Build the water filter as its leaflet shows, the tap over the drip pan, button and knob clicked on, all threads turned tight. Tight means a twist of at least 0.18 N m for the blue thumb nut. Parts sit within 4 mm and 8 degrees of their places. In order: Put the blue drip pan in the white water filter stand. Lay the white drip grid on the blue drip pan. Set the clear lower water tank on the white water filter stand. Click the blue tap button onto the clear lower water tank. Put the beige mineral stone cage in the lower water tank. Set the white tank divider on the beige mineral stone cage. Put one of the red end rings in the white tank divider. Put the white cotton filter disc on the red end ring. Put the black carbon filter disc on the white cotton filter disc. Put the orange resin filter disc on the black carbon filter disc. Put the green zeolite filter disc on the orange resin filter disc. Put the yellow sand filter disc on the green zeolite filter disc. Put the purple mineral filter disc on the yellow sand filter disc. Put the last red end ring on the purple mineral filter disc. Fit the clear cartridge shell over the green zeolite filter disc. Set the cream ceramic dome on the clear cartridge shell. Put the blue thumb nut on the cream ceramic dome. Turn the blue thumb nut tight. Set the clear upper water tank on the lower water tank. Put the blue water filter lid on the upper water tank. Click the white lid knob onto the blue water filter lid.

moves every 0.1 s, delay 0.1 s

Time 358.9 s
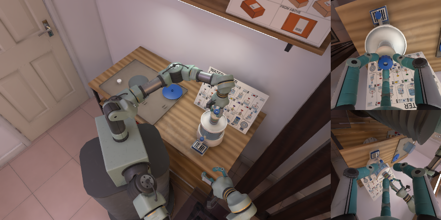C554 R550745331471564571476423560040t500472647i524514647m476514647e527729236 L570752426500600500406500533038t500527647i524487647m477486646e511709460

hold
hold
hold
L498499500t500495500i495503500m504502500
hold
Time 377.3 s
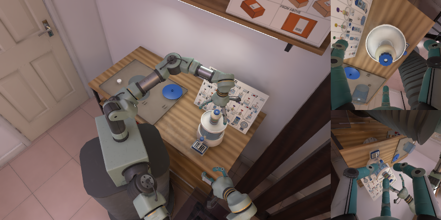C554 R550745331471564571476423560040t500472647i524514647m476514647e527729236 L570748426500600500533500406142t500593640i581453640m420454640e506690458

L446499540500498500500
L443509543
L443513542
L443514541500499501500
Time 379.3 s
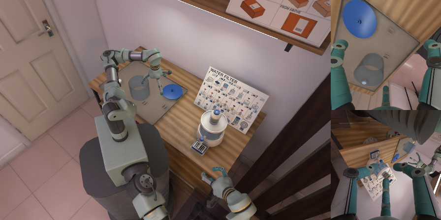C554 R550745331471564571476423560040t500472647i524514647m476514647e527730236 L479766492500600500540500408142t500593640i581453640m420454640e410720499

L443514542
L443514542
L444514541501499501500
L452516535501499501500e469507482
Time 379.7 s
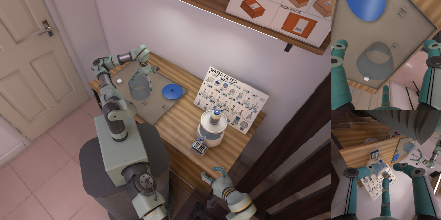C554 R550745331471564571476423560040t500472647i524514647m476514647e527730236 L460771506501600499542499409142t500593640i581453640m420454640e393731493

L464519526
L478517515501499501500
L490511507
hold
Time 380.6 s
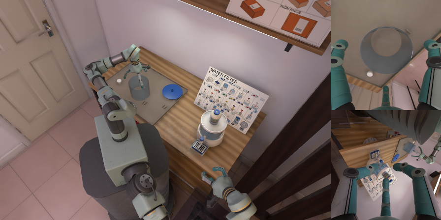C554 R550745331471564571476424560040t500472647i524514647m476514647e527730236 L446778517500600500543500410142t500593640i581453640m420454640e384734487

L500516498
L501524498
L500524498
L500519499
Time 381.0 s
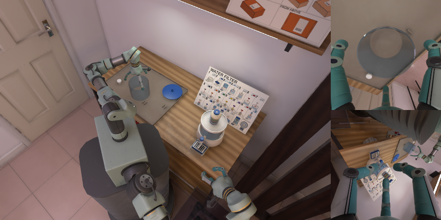C554 R550745331471564571476424560040t500472647i524514647m476514647e527730236 L446784516500600500543500410142t500593640i581453640m420454640e384735487

L499515499
L499510499
hold
hold
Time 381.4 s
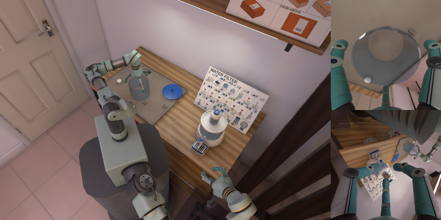C554 R550745331471564571476424560040t500472647i524514647m476514647e527730236 L446789516500600500543500410142t500593640i581453640m420454640e383737486

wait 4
L500498499
hold
hold
L500499499
hold
hold
Lt500499501i498501502
Lt500495504i494504504m503502503
Li493504504
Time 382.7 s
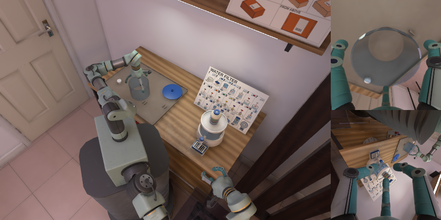C554 R550745331471564571476424560040t500472647i524514647m476514647e527730236 L446789516500600500543500410142t500593640i581453640m420454640e383737486

Lt500494503i493504504m504502503
Lt500495502i495503503m505503503
Lt500496502m506503504
Li497502501m505503503
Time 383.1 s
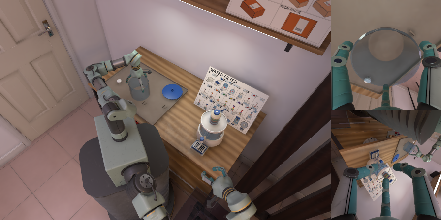C554 R550745331471564571476424560040t500472647i524514647m476514647e527730236 L446789516500600500543500410142t500586644i573458645m424456643e383737486

Lt500498501i501500500m504503502
Lt500497501i501499500m505503501
Lt500496501m501500500
Lt500497501i495502502m503502502
Lt500491503i486508505m512507505
Lt500484505i477513507m523514507
L500489498t500482504i477514506m525515506e502501501
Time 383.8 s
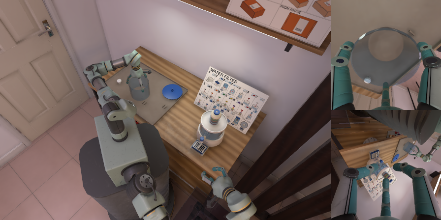C554 R550745331471564571476424560040t500472647i524514647m476514647e527730236 L446789516500600500543500410142t500582646i571458646m429459646e383737486

L501474497t500483505i478513506e503495503
L510461491e510490508
L523455482m522514506
L538463470
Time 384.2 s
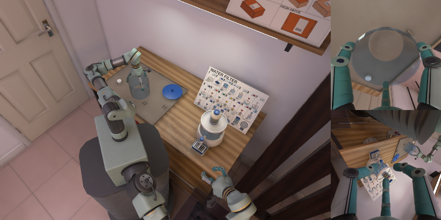C554 R550745332471564571476424560040t500472647i524514647m476514647e527730236 L447783516500600500543500410142t500581647i570460647m431460647e384736487

L550476462
L555489458
L557496456
L557498456
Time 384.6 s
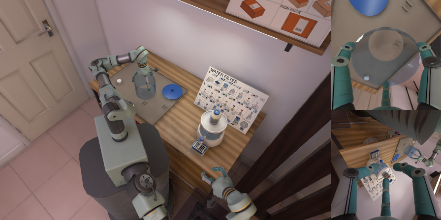C554 R550745331471564571476424560040t500472647i524514647m476514647e527730236 L462774505500600500543501410142t500581647i570460647m431460647e394730493

L557497455
L556493456e559465515
L556486456i478511506m522515506
L554476458
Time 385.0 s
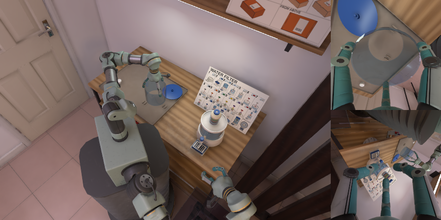C554 R550745331471564571476424560040t500472647i524514647m476514647e527730236 L481774491499600501543501410142t500581647i570460647m431460647e412720500

L551467460
L549461463
L547457464
L546455465
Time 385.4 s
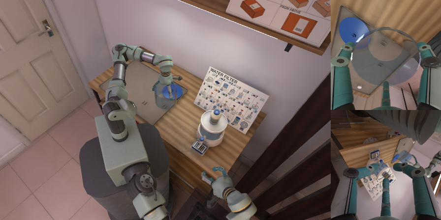C554 R550745331471564571476424560040t500472647i524514647m476514647e527729236 L499765478499600501543501410142t500581647i570460647m430460647e433708502

L545454465
L544454465i479512506m522515506
L545454465
L544454465
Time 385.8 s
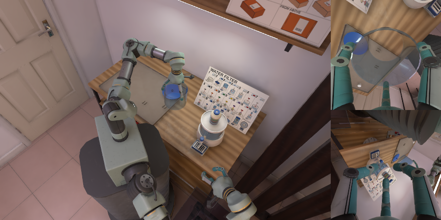C554 R550745331471564571476424560040t500472647i524514647m476514647e527729236 L514751467499600500543501410142t500581647i570460647m430460647e452696497

L545454466
L544454466
L544454466
L544454465
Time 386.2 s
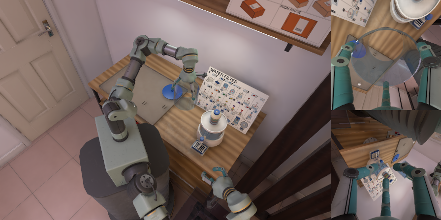C554 R550745331471564571476424560040t500472647i524514647m476514647e527729236 L530736455499600500543500410142t500581647i570460647m430461647e468686488

L545455465t499482505i480512506m522516506
L547460464t499482505
L550467462t499482505
L552479460t499482505
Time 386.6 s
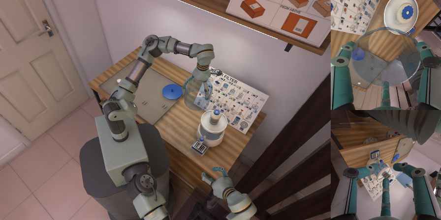C554 R550745331471564571476423560040t500472647i524514647m476514647e527729236 L546721444499600500543500410142t500581647i570460647m430461647e483676473

L554492459t499482505
L548507464t498482505
L538519471t498482505
L525530482t498482505
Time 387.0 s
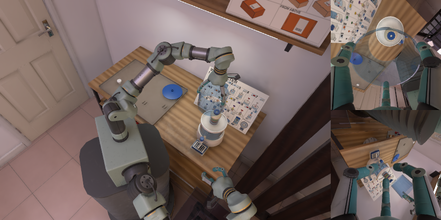C554 R550745331471564571476423560040t500472647i524514647m476514647e527729236 L564717430499600500543501410142t500581647i570460647m430461647e499673453

L513536491t498482505
L505540497t498482505i480513506
L500541499t498482505
L498540500t498482505
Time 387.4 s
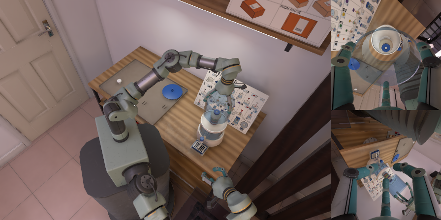C554 R550745331471564571476423560040t500472647i524514647m476514647e527729236 L571728425499600500543501410142t500581647i570460647m430461647e505680450

L498537500t498482505
L498528500t498482505
Lt498482505m522516506
Lt498482505i481512506
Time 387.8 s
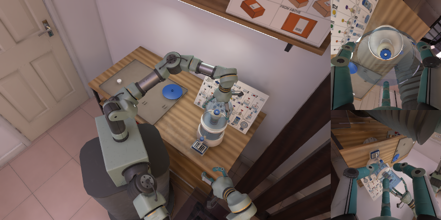C554 R550745331471564571476423560040t500472647i524514647m476514647e527729236 L571741425500600500543501410142t500581647i570460647m430461647e507688455

Lt498482505
Lt498482505
Lt498482505
Lt498482505
Lt498482504i481512505
L498499501t498482505
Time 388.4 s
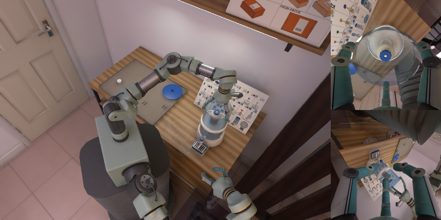C554 R550745331471564571476423560040t500472647i524514647m476514647e527729236 L571743425500600500543500410142t500581646i570460647m430461647e507688455

L497499502t498482505i482512505
Lt498482505
Lt498481505m522516506
Lt498481505m522517506
Lt497481505
Lt497481505
L499499500t497481505m522516506
L498503500t497481505i483511505
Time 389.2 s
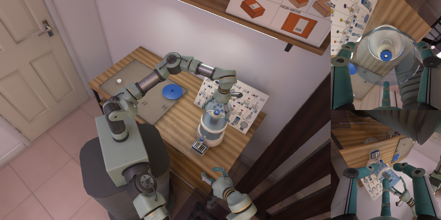C554 R550745331471564571476423560040t500472647i524514647m476514647e527729236 L571743426500600500543500410142t500582646i570460647m430461647e507689456

L498508501t497481505
L497510501t497481505
L498509501t497481505
L498508500t497481505
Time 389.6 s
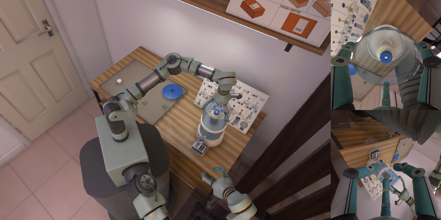C554 R550745331471564571476423560040t500472647i524514647m476514647e527729236 L571746426500600500543500410142t500582646i570460647m430461647e507690456

L498508500t497481505i484511505
Lt497481505
Lt497481505
Lt497481505
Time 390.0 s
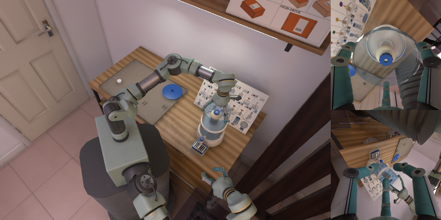C554 R550745331471564571476423560040t500472647i524514647m476514647e527729236 L571749426500600500543500410142t500582646i570460647m430461647e507692457

Lt497481505
Lt497481505
Lt497481505
Lt498484504i487509504m519514505
Lt499493502i495504502m508506503
Lt500501500i501500500m499500500
Lt500502500i501499500m498499500
Lt500503499i502499499m497499499
Lt500503499i502498499m497499499
Lt500510494i508495494m492495494
Lt500509493i509494493m492494493
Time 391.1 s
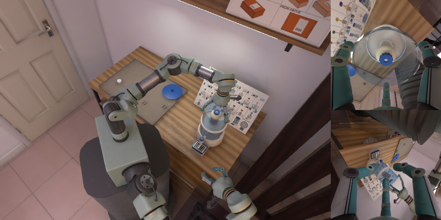C554 R550745331471564571476423560040t500472647i524514647m476514647e527729236 L571749426500600500543500410142t500586645i573458645m426459645e507692457

Lt500506495i507495495
Lm497497497
Li501499499
hold
hold
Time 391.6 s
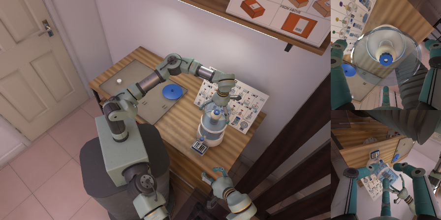C554 R550745331471564571476423560040t500472647i524514647m476514647e527729236 L571749426500600500543500410142t500594639i581453639m419453639e507692457

L498487502
L496471504499499499500
L488460516500494499500
L478461531500488500500
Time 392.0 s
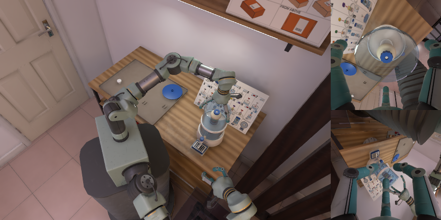C554 R550745331471564571476423560040t500472647i524514647m476514647e527729236 L570744426500600500543500410142t500594639i581453639m419453639e507690457

L468474547500482500500
L462489557499479500500
L459502562500478500500
L458509562500477500500
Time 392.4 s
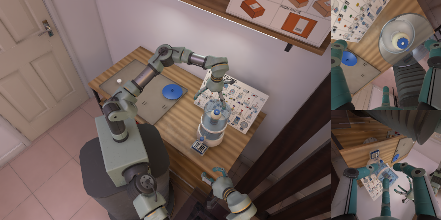C554 R550745331471564571476423560040t500472647i524514647m476514647e527729236 L561736441501600500560499420142t500594639i581453639m419453639e497684466

L459515560500478501500
L460521558500478500500
L463529555500479500500
L465537553500480500500
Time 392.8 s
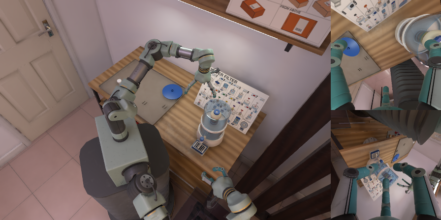C554 R550745331471564571476423560040t500472647i524514647m476514647e527729236 L547741461501600500578499438142t500594639i581453639m419453639e482688481

L466543550500481501500
L467546549500482501500
L468546547500483500500
L468547547500483500500
